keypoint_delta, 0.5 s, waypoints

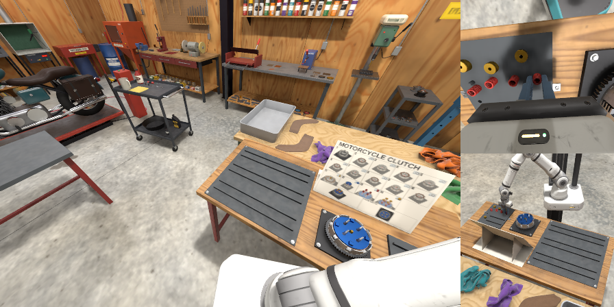R 643 708 93, 0 100 0, -84 0 54, 18. Base. Camera 1584, 0 68 74, 100 0 0

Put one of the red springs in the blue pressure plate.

R490459513486501509515501489 B501500500
